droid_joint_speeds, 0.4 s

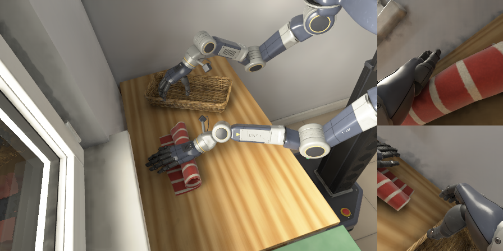R joints 30 50 -35 85 26 -78 8, 643 -232 981, 17 1 -98, 98 9 17, 84, tips 15 -3 124, 21 96 125, 4 97 125, -13 97 122, -27 94 107. L joints -24 43 0 49 -37 -37 42, 725 1 849, 44 0 -90, -90 -1 -44, 30, tips 56 -103 76, 27 -143 97, 4 -153 102, -18 -145 98, -40 -123 85. Torso joints 568. Base. Camera 705 570 1685, -8 -66 -75, -96 25 -12

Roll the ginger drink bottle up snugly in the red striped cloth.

[0.00, 0.00, 0.00, 0.00, 0.00, 0.00, 0.00, 0.13, 0.000, 0.000, 0.000, 0.000, 0.000, 0.000, 0.000, 0.000, 0.000, 0.000, 0.000, 0.000, 0.000, 0.000, 0.000, -0.15, -0.50, -0.02, 0.90, 0.11, -0.42, -0.15, 0.69, 0.000, 0.000, 0.000, 0.000, 0.000, 0.000, 0.000, 0.000, 0.000, 0.000, 0.000, 0.000, 0.000, 0.000, 0.000, 0.000, 0.000, 0.000, 0.000]
